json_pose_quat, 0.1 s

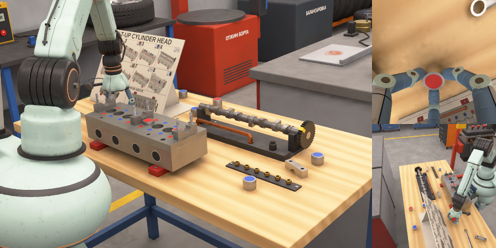R 393 313 31, 0 1 -100, 87 50 0, 32, tips 0 -24 147, 20 12 147, -21 12 147. Base. Camera -607 -1049 655, 65 66 -38, 69 -72 -6
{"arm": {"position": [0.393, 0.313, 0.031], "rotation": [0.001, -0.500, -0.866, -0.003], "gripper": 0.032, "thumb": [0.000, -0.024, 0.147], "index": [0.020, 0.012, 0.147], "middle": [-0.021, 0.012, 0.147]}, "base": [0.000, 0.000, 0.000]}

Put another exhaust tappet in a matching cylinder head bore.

{"arm": {"gripper": 0.014, "thumb": [0.000, -0.005, 0.138], "index": [-0.005, -0.002, 0.132], "middle": [0.002, -0.001, 0.133]}}
